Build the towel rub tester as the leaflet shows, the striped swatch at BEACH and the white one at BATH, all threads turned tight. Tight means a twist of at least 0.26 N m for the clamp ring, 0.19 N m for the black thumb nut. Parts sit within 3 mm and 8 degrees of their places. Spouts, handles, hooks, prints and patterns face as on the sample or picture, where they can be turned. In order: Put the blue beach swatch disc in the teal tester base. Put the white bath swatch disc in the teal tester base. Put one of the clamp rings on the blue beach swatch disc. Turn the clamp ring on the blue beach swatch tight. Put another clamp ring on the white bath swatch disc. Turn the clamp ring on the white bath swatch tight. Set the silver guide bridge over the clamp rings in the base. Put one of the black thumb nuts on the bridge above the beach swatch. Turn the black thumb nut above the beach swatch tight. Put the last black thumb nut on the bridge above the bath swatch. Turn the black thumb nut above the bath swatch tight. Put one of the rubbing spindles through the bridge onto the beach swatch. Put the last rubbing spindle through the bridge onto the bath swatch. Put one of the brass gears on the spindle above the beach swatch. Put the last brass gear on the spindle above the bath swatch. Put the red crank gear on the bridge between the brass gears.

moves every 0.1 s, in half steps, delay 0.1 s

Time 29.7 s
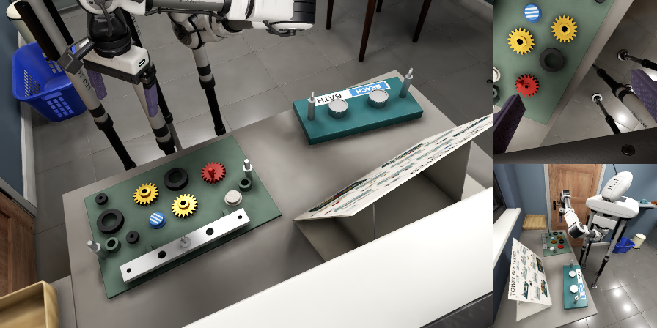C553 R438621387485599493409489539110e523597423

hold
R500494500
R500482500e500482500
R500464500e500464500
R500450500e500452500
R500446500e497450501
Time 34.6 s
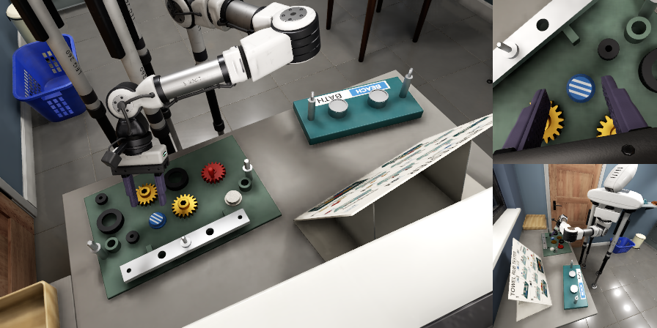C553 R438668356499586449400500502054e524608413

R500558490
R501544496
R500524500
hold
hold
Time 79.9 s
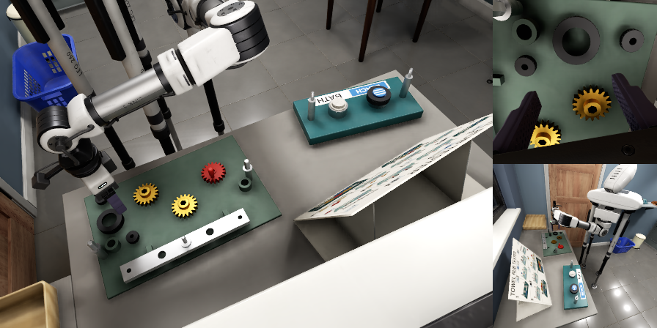C553 R416666359500600500432500573074e495594398

R482518490
hold
R501500498
R501500498500500500500
hold
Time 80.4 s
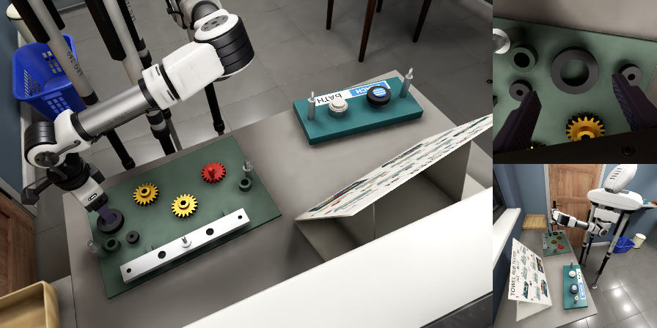C553 R410670356500600500427500568074e490597395

R500502500
R500514500
R501530498
R499546497
R499552497
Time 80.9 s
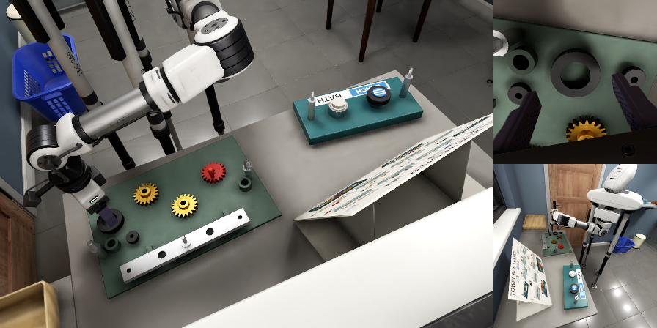C553 R410673356500600500427500568074e489599395

R498546499
R500534500
R500518500
hold
hold
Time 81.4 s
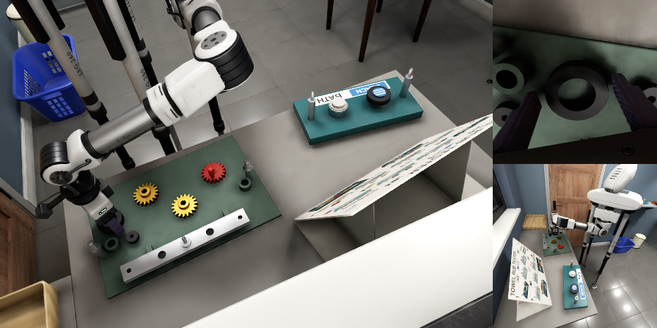C553 R410683356500600500427500568074e489604393

R500500500500500500492
hold
hold
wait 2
R500500500500500500492
hold
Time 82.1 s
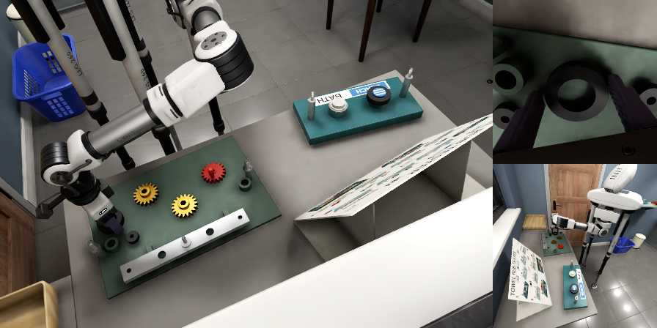C553 R410683356500600500427500568061e489604393

R500500500500500500492
hold
hold
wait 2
R502478501500498500500
R504458501500494500500
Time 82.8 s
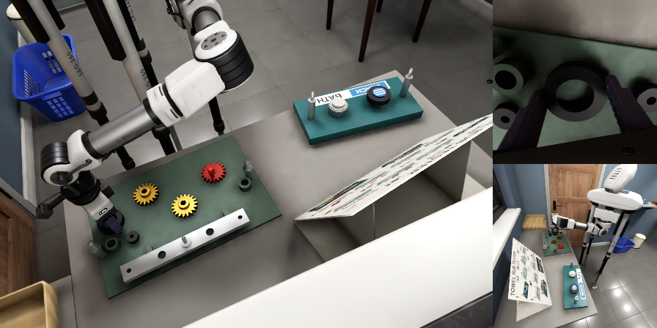C553 R410683356500600500427500568060e489604393

R517444504500478500500
R535446509500458500500
R562450519500438500500
R586458530500426500500e578468546
R608464537500422500500e597482557
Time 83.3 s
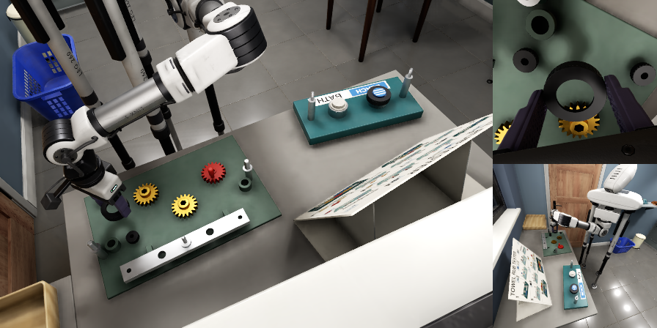C553 R419670358500600499408500539060e496595398

R619470543500420500500e609500567
R623474543502422501500e605502577
R624478546503424499500e597492588
R625480547503426499500e594504593
R625482547501428498500e588510599
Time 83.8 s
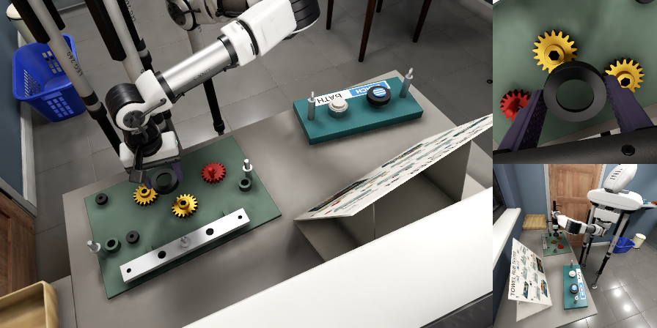C553 R450663370500600500404500471060e522592417

R620484544500432500500e572504600
R613486541501436498500
R599490536500442500500
R589494532500448500500
R588494531500450500500
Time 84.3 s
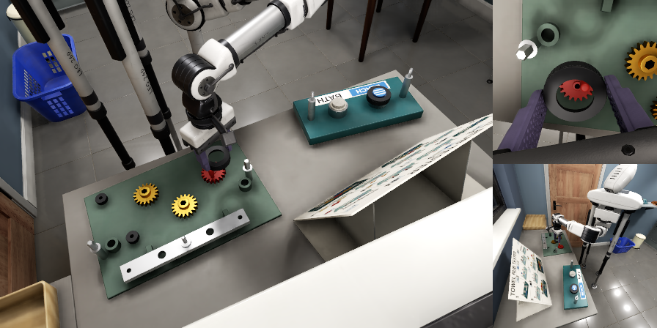C553 R479659380500600499436499423060e540592443

R587494533503450499500e531522575
R588496534503448499500e531534575
R596498534500446500500
R605498538500440500500
R613498544501434498500
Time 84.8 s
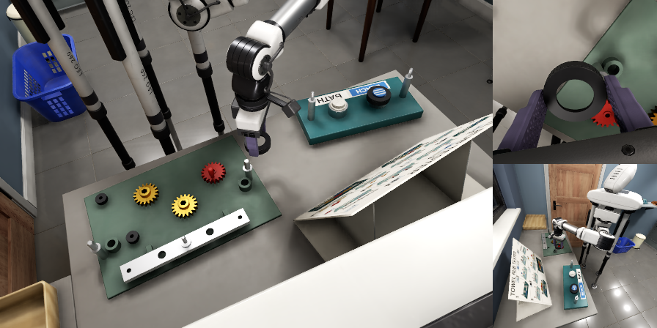C553 R502658389500600500479499402060e547595464

R619502545501430498500
R623504548500428500500
R618504551500426500500
R606506553501426498500
R589508551501434498500e490498561
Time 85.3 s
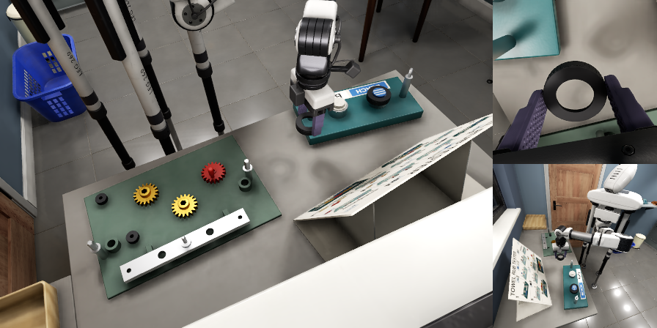C553 R533658401499600500543500410060e547593488

R574508548501440498500e490502554
R560510551500440500500
R550514554500438500500
R538516558501438498500
R527518560501442498500
